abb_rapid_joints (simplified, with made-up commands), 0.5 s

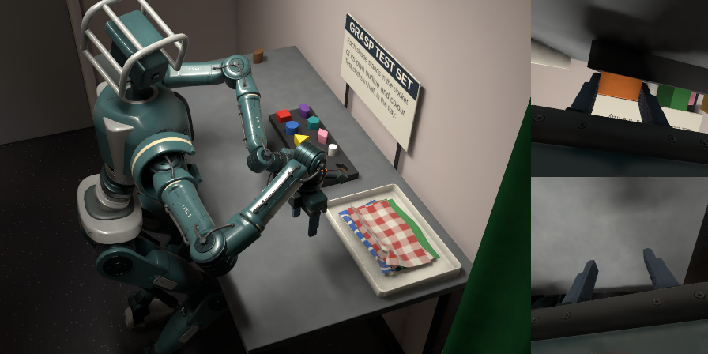R joints 97 88 -72 110 101 -113 15, 336 -438 165, -1 2 -100, 17 -99 -2, 65. L joints 96 -15 -115 87 35 -87 -62, 511 -135 42, 90 1 -43, -1 100 -1, 51. Torso joints 266. Base. Camera -114 -1416 1247, 25 71 -66, 94 -33 0
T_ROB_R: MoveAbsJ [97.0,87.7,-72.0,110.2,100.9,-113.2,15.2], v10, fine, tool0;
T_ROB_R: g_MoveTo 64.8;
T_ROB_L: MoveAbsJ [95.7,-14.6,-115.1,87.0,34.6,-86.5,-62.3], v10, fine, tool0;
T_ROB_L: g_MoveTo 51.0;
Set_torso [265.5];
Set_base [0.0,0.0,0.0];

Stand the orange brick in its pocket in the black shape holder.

T_ROB_R: MoveAbsJ [97.0,87.7,-71.9,110.1,101.0,-113.3,15.2], v10, fine, tool0;
T_ROB_L: MoveAbsJ [95.8,-14.2,-114.6,87.2,35.3,-86.1,-62.5], v10, fine, tool0;
T_ROB_L: g_MoveTo 62.0;
Set_base [0.0,0.1,0.0];
